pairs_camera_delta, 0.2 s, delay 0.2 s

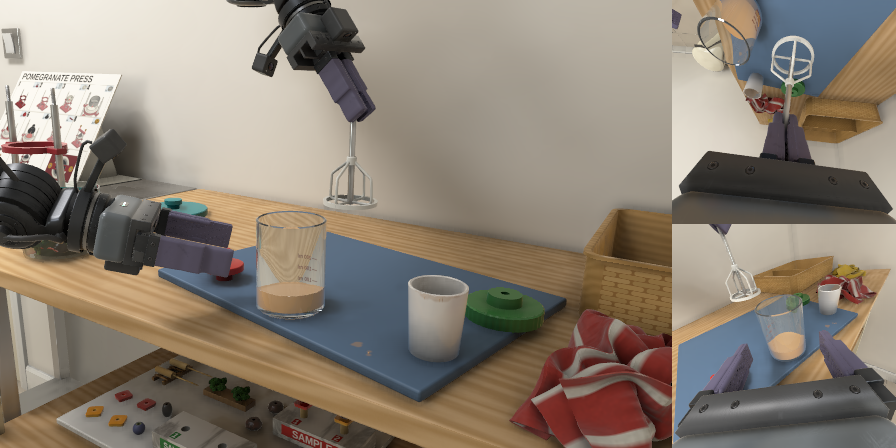R -129 25 636, 95 21 24, 18 25 -95, 94. L 27 -142 697, 46 87 -19, 64 -18 75, 7. Base. Camera 275, 3 -97 -25

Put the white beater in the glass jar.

R: position x=+0 y=+0 z=+0 | L: position x=-48 y=-2 z=-66 rotation rx=-0.4 ry=+17.1 rz=+4.3 grip=-7 | base forward=+0 left=+0 turn_left=+0.0
